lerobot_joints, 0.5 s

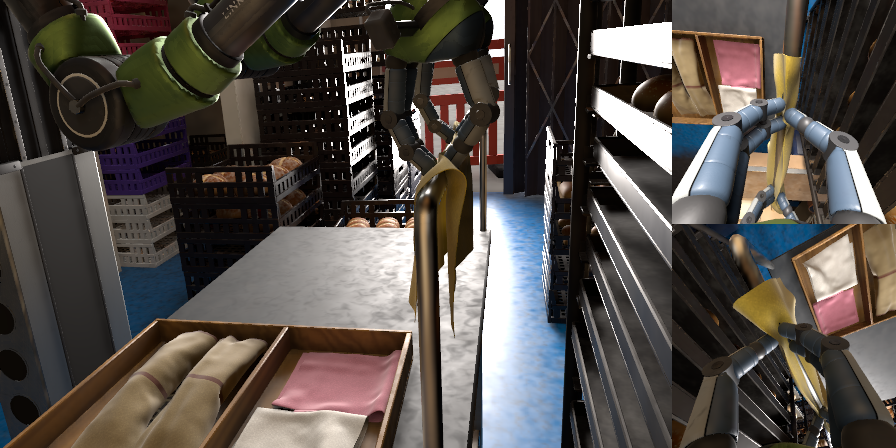R joints 4 26 97 -9 -85 -168, 654 -283 371, 0 0 -100, -95 32 0, 5, tips 0 -15 143, 12 2 145, -12 12 147. L joints -33 40 74 -21 -79 -149, 655 -106 371, 0 0 -100, 100 1 0, 0, tips 0 9 144, 12 -7 145, -12 -3 146. Torso joints 836. Base. Camera 719 -800 470, -29 91 -29, 96 28 -8
{"right_j1.pos": 4.2, "right_j2.pos": 26.2, "right_j3.pos": 97.5, "right_j4.pos": -9.4, "right_j5.pos": -84.5, "right_j6.pos": -167.9, "right_grip.pos": 4, "right_thumb_x.pos": 0.0, "right_thumb_y.pos": -14.8, "right_thumb_z.pos": 143.4, "right_index_x.pos": 11.5, "right_index_y.pos": 2.3, "right_index_z.pos": 145.2, "right_middle_x.pos": -11.5, "right_middle_y.pos": 12.4, "right_middle_z.pos": 146.8, "left_j1.pos": -33.1, "left_j2.pos": 39.7, "left_j3.pos": 74.0, "left_j4.pos": -21.2, "left_j5.pos": -79.1, "left_j6.pos": -149.0, "left_grip.pos": 0, "left_thumb_x.pos": 0.0, "left_thumb_y.pos": 9.2, "left_thumb_z.pos": 144.0, "left_index_x.pos": 11.5, "left_index_y.pos": -7.2, "left_index_z.pos": 145.5, "left_middle_x.pos": -11.5, "left_middle_y.pos": -3.4, "left_middle_z.pos": 145.7, "t1.pos": 835.6, "forward.pos": 0.0, "left.pos": 0.0, "turn_left.pos": 0.0}

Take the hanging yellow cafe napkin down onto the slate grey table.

{"right_j1.pos": 4.2, "right_j2.pos": 26.3, "right_j3.pos": 98.1, "right_j4.pos": -9.5, "right_j5.pos": -85.1, "right_j6.pos": -167.9, "right_grip.pos": 0, "right_thumb_x.pos": 0.0, "right_thumb_y.pos": -13.3, "right_thumb_z.pos": 142.9, "right_index_x.pos": 11.5, "right_index_y.pos": 0.7, "right_index_z.pos": 144.1, "right_middle_x.pos": -11.5, "right_middle_y.pos": 5.1, "right_middle_z.pos": 144.5, "left_j1.pos": -33.2, "left_j2.pos": 39.7, "left_j3.pos": 74.7, "left_j4.pos": -21.3, "left_j5.pos": -79.8, "left_j6.pos": -149.2, "left_grip.pos": 0, "left_thumb_x.pos": 0.0, "left_thumb_y.pos": 0.2, "left_thumb_z.pos": 140.0, "left_index_x.pos": 11.5, "left_index_y.pos": -0.3, "left_index_z.pos": 142.5, "left_middle_x.pos": -11.5, "left_middle_y.pos": 4.6, "left_middle_z.pos": 141.8, "t1.pos": 835.6, "forward.pos": 0.0, "left.pos": 0.1, "turn_left.pos": 0.0}
